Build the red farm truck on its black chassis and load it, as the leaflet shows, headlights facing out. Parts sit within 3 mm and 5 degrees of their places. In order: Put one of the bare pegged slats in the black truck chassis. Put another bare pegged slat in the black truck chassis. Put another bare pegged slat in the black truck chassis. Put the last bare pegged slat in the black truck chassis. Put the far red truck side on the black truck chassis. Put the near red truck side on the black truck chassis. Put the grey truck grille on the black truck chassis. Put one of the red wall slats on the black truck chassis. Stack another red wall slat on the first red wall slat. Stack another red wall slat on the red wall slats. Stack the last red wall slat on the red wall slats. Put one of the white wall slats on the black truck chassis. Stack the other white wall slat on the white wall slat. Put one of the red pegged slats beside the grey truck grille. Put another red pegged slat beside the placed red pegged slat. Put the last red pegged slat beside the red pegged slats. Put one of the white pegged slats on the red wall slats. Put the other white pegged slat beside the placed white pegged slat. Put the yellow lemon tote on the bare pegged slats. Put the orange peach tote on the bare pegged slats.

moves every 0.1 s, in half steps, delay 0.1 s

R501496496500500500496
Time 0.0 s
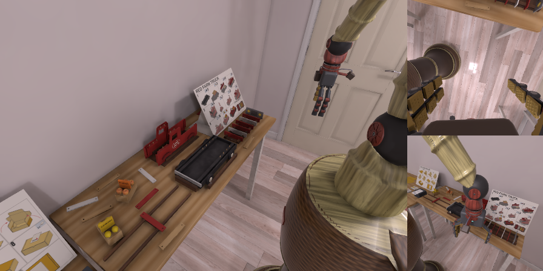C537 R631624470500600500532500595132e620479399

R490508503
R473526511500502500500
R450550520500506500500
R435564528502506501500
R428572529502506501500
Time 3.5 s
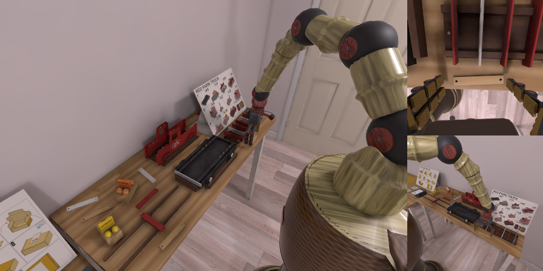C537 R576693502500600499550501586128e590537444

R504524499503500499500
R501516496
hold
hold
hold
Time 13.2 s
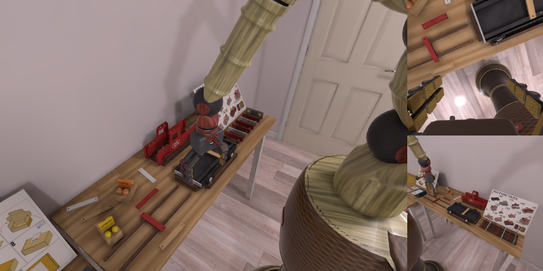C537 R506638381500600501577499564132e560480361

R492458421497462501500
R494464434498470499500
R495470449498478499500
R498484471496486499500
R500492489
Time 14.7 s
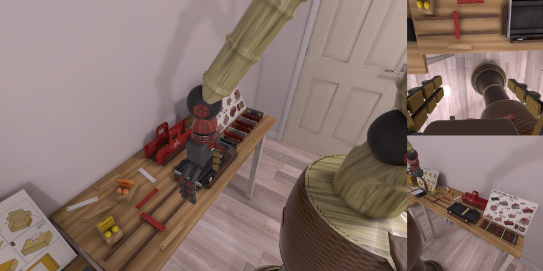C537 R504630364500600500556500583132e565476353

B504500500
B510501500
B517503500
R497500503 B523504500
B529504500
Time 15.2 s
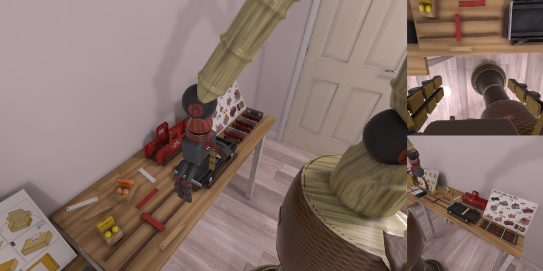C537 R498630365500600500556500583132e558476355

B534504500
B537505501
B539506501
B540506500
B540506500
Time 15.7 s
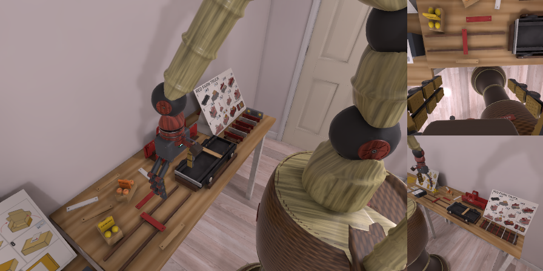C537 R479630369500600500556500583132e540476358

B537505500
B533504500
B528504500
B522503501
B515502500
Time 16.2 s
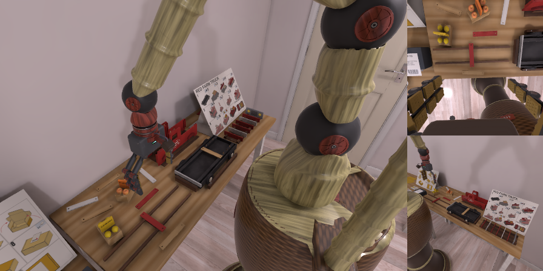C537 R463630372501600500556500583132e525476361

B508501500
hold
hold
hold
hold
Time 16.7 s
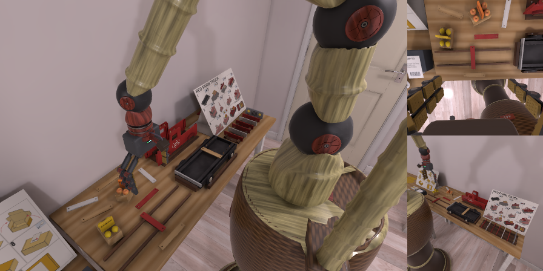C537 R462630372500600500556500583132e523476361

R483512505500490500460
R465528509500480500460
R449542511500470500460
R440548512500466500500
R436550513499464502460
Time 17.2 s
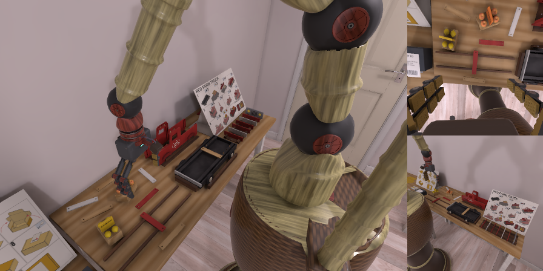C537 R452638374502600500540500592124e511483363

R433552514499462502460
R433552514501462504460
R435554515501462504460
R435552515501462503460
R433552514499462502460
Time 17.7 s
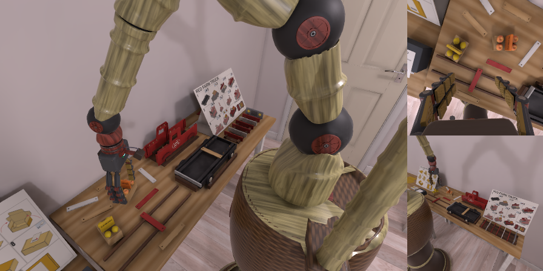C537 R433654377502600500504500600074e494497367

R431552513499462502460
R433552514501462504468
R433552514501462504500
R433552514501462503500
R433552514499462502500
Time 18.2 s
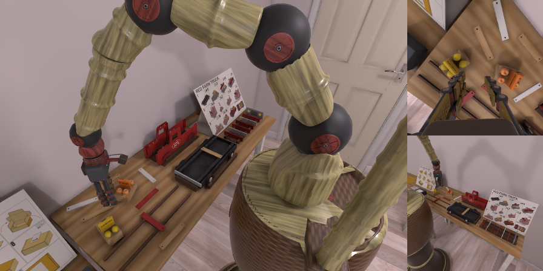C537 R417667380502600500474500597038e481514369

R431550513499462502500
R438550514499462504500
R442546513501464504500
R454544511501470503500
R463536508501480503500
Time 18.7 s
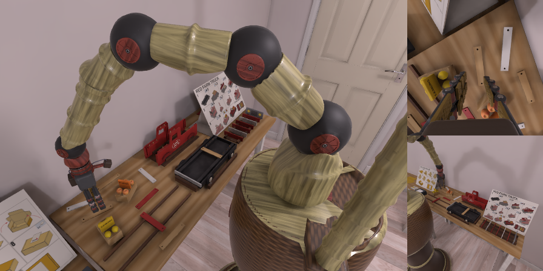C537 R401680383502600500445501584038e471532371

R479520505501490503500
R495504502
hold
R504494501499500502500
hold
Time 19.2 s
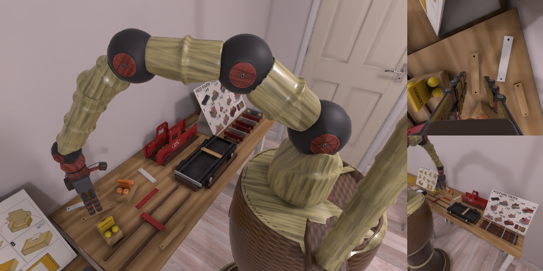C537 R398683383501600500441500581038e469536371

hold
R502498501
hold
R504498499
R504512501
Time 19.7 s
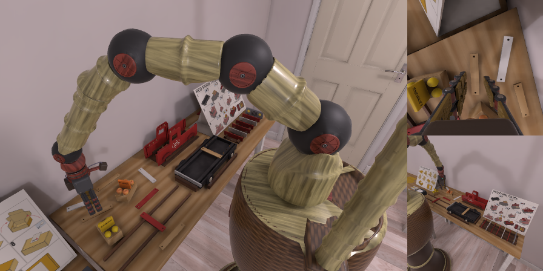C537 R398683384501600500441500581038e469536371

R504528501
R504536501
R502530501
R502524501499500502500
R504518501
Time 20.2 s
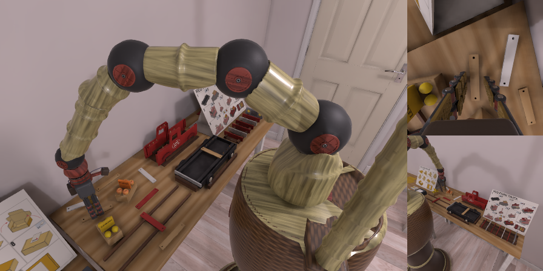C537 R398691384501600500441500581038e467543372

R506510502
hold
hold
R502498501500500500478
hold
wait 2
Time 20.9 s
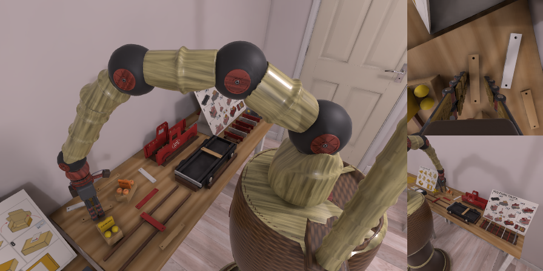C537 R398693384500600500442500581038e467544372

hold
hold
hold
hold
R504492501500500500493
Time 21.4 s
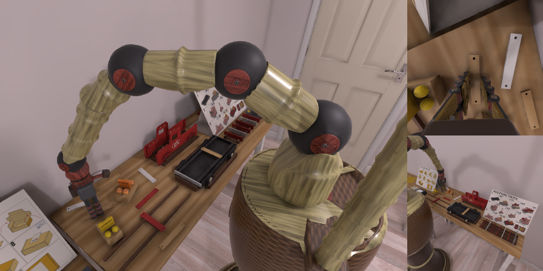C537 R398693384500600500441500581021e467544372

R504470501500500500504
R502442501
R502410501
R509396503500502500500
R534406523500508500500
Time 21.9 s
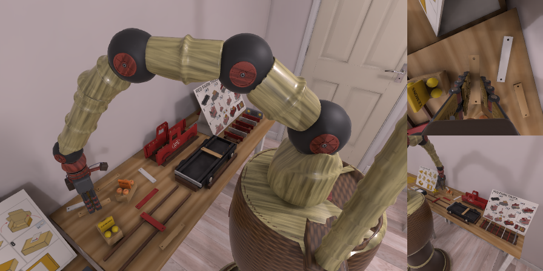C537 R398678384499600500442499581021e471531371

R565432545499518497500
R588462564499526497500
R596478571498530499500
R599490572501530498500
R600492570501526498500
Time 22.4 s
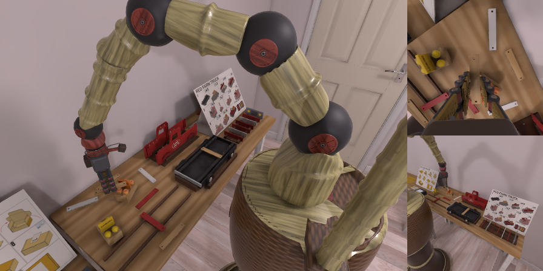C537 R418668398499600500460500592021e482516380

R600494570501526498500
R602496571501528498500
R600498570501528498500
R600500570501526498500
R598502569501526498500
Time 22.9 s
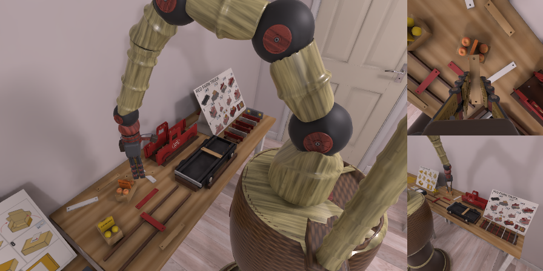C537 R443668416500600499483500598021e494510391

R600504570501528498500
R601506568501530498500
R600506570503530499500
R601506568503530499500
R598504569501528498500
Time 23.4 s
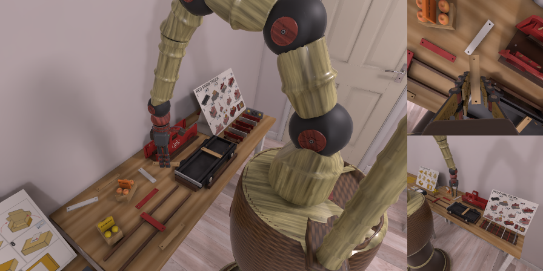C537 R468670433500600500508500600021e506507404

R598504569501528498500
R601506568501528498500
R601506568503528499500
R599504568503528499500
R598504569503530499500
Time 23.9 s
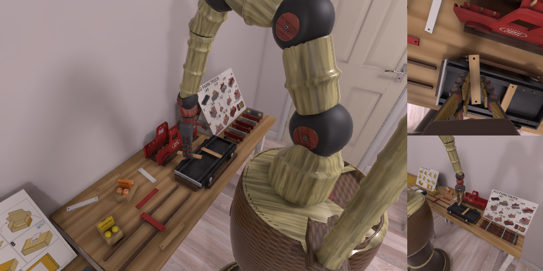C537 R493672451499600499532501595021e520507417

R598504569501530498500
R598504569501528498500
R593506566501526498500
R575510551503522499500
R552512534503516499500
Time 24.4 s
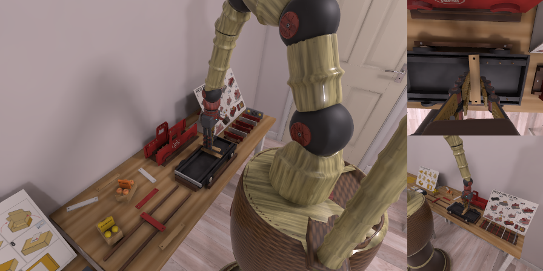C537 R516675468499600499553501585021e535510429

R524508517
R507502505
hold
hold
hold
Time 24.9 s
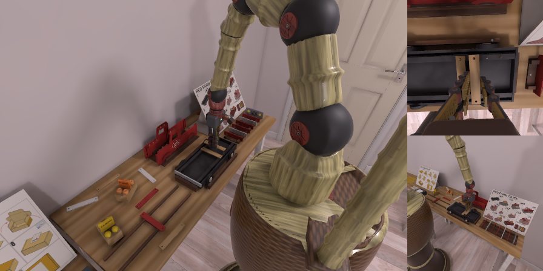C537 R519676470500600500556500583021e537511430

hold
hold
R499496497
hold
hold
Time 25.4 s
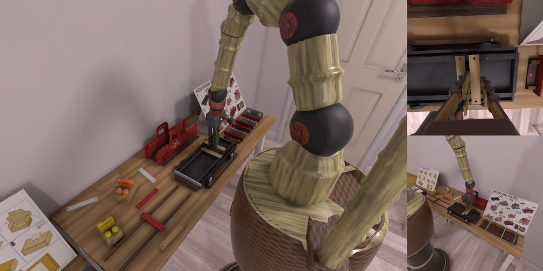C537 R519676470500600500556500583021e537511430

hold
R502508494
R503518492
R503522491
R501514496
R501506496
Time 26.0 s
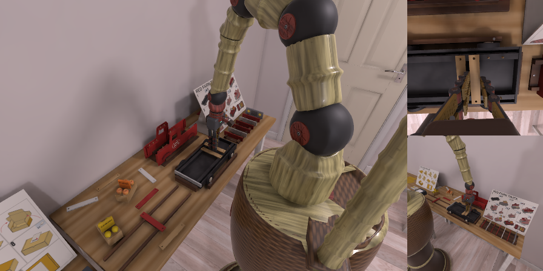C537 R519680469500600500556500583021e536514432

hold
hold
hold
R501498498500502500510
hold
R501498498500500500500
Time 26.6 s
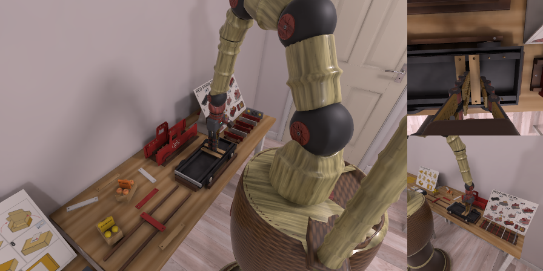C537 R519680469500600500557500582021e536515432

hold
hold
hold
hold
hold
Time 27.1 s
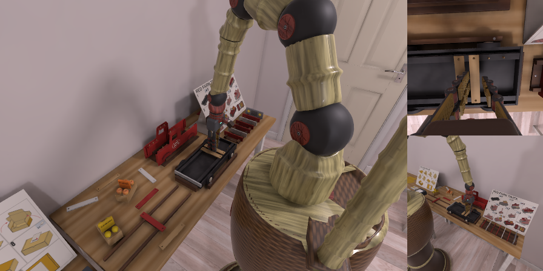C537 R519680470500600500557500582031e536515432

R501478492500500500540
R497460484500500500540
R484462456502500501540
R472484420500502500540
R463498397500502500540
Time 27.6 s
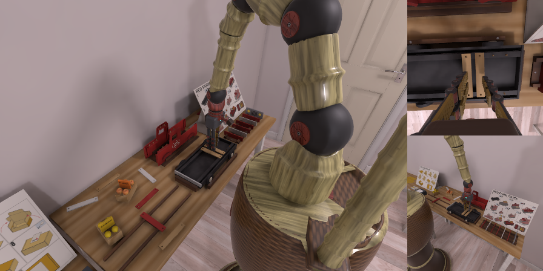C537 R516675461500600500557500582035e534509426

R459500396500502500540
R461500397500500500540
R461500397497502501540
R461500395497502501540
R461502395499502502540
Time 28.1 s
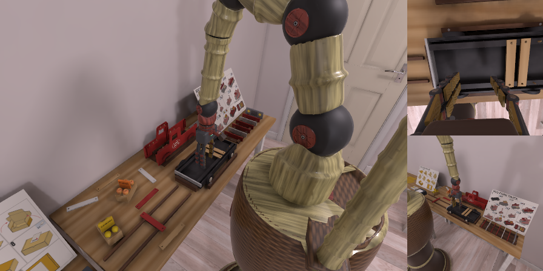C537 R506676435500600500558500581078e523506414

R460504394500500500540
R460506394497500501540
R459510396497502501533
R461514395
R461514397
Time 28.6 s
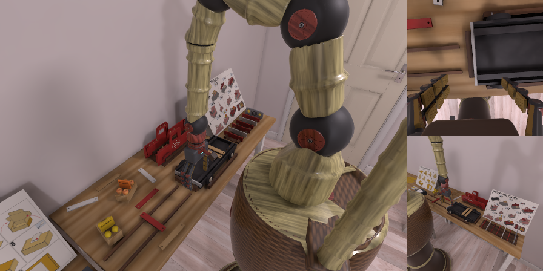C537 R495679409500600500559500580121e509506399

R461514397
R458512398500502500500
R458514398
R458512400
R458512400
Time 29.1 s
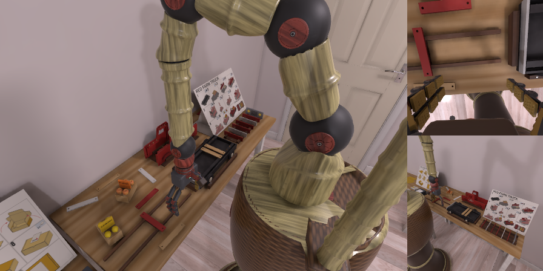C537 R486683383501600501560499580128e492510381

R458510400499502502500
R458510404
R462506423
R472504443
R483500470
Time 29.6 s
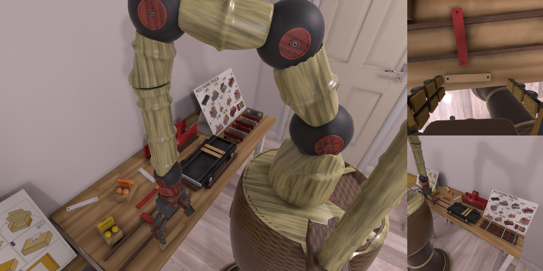C537 R477687361501600501561499579128e485513361

hold
hold
hold
hold
hold
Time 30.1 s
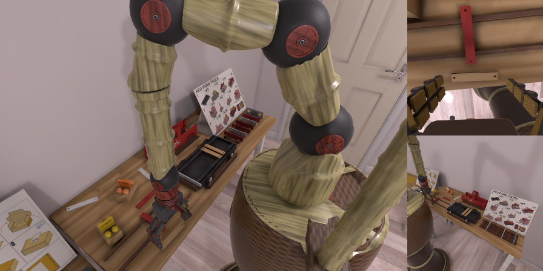C537 R476686360500600500561500579128e487513359

hold
R504500501
hold
hold
hold
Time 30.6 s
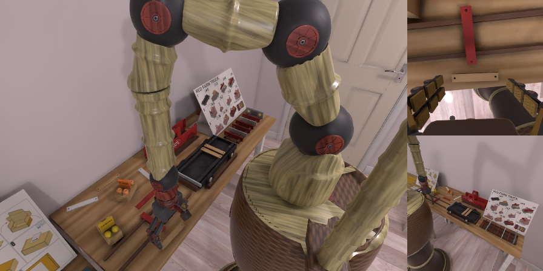C537 R476687360500600500561500579128e487514360

R502514501
R502532501
R504536501
R502528501
R502522501
R502520501
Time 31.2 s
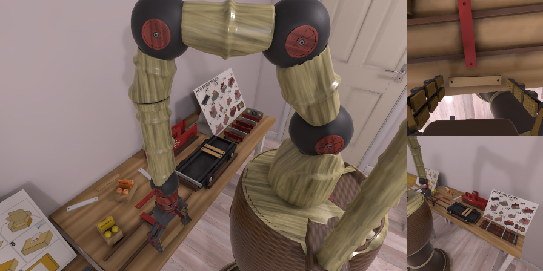C537 R476694360500600500561499579128e486521360

R504512501
hold
hold
hold
hold
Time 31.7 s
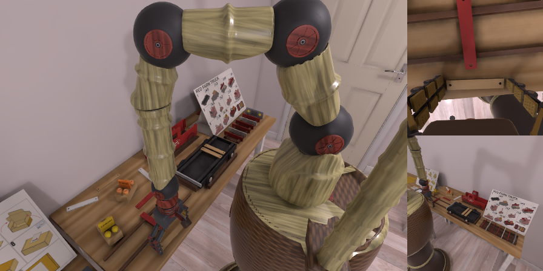C537 R476697360500600500561500579128e486523360

R503498499498500499482
hold
R504498501
hold
hold
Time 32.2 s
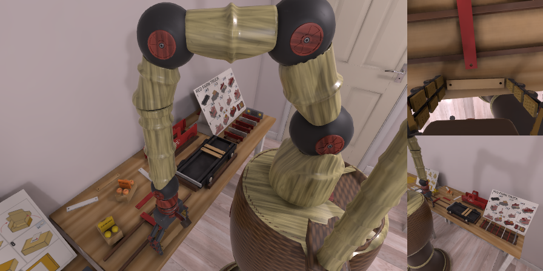C537 R476697360501600500561500579127e488524360

hold
hold
hold
hold
hold
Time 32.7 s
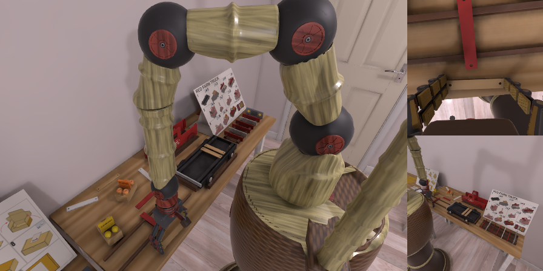C537 R476696360500600500561500579118e488523360

R507488505500502500500
R509470512500504500500
R516458533499512502500
R529458561500522500500
R542466590500532500500
R546472602500536500500
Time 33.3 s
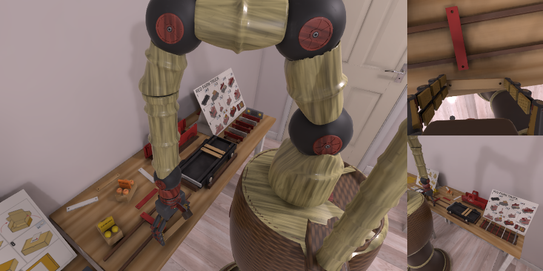C537 R480688371500600499572501570118e495516369

R547476604502540501500
R548476602503540499500
R549478601503540499500
R547480600501540498500
R548480598503538499500
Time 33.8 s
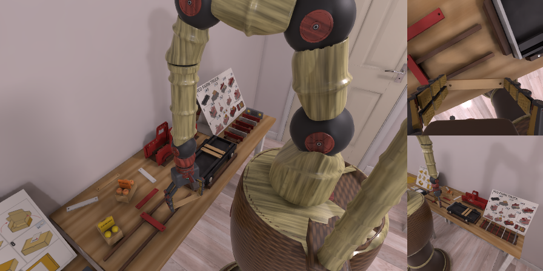C537 R490682397499600499591501541118e506510390

R548482596503536499500
R547488594503534499500
R545494593501534498500
R545498588501534498500
R544500584501534498500
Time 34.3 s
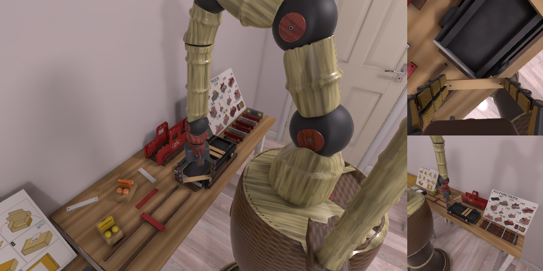C537 R500679419500600499599500515118e512506412

R541500581503532499500
R536500570503528499500
R531500560502524501500
R532500554503524499500
R535500563503528499500
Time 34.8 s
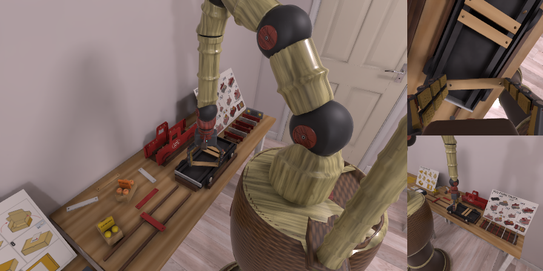C537 R509678441499600499599500488118e519506428

R538498577501532498500
R541496593500536500500
R542494600500536500500
R544494597502536501500
R541494591503538499500
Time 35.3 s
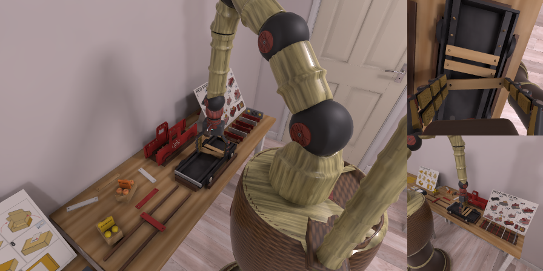C537 R518679461499600499592500461118e532508438

R533500574503532499500
R525506556503520499500
R514508531503510499500
R506502513
R502496501
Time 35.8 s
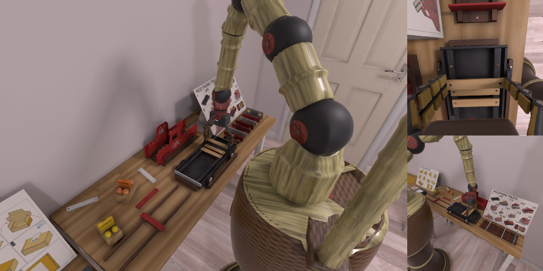C537 R524680476500600500582500443118e537512443

hold
hold
hold
hold
hold
R499496496
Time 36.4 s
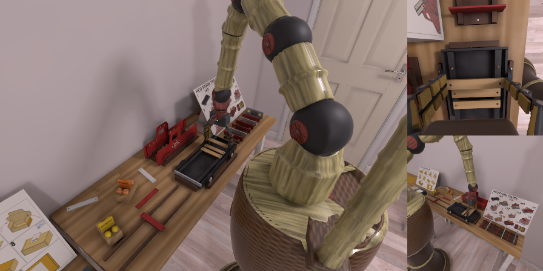C537 R524680477500600500582500443118e537512443

hold
hold
hold
R501508496
R501518496
R501524496
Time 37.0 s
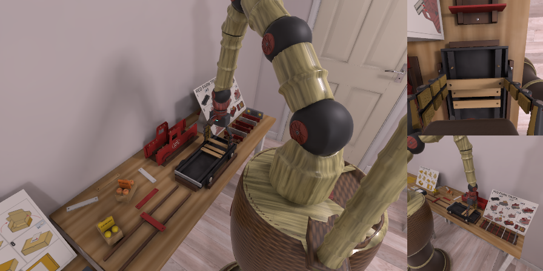C537 R524681476500600500582500443118e536514444

R503518499
R501510496
R501502496
hold
hold
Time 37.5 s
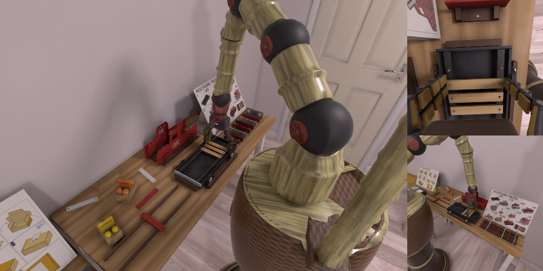C537 R524685476500600500583500444118e536516445

hold
R501496498500500500510
R501496498500500500508
hold
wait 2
R501496498
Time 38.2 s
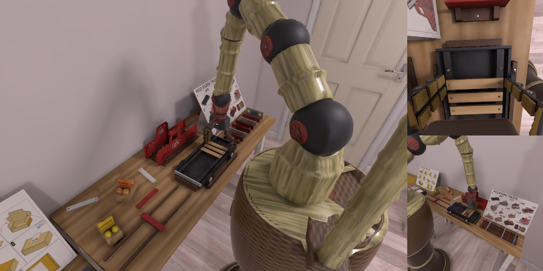C537 R524685476500600500583500444126e536516445

R501488498
R501472498
R501460498
R501458496
R501470496
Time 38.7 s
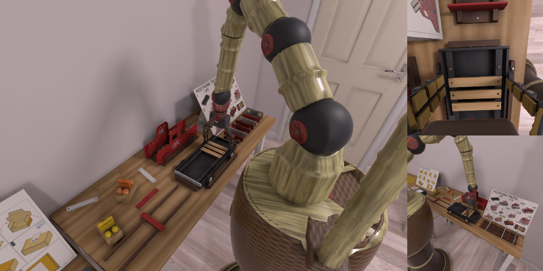C537 R524680476500600500583500444126e537511442

hold
hold
hold
R492484493500492500460
R479472486500484500460
